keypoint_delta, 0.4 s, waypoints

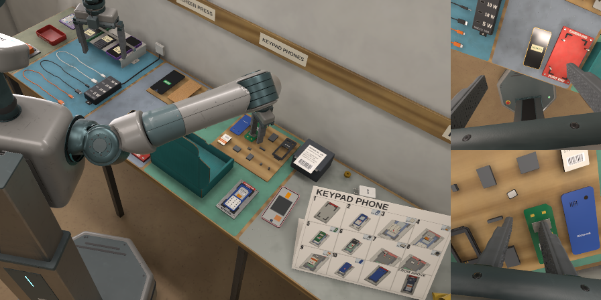R 185 1244 1092, 0 100 1, -44 -1 90, 42. L -378 930 1186, 0 100 0, 99 0 -16, 128. Base. Camera 1279, 4 77 63, 100 -5 0

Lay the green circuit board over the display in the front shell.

R500496505507499491491499507 L500501501500499500500499500
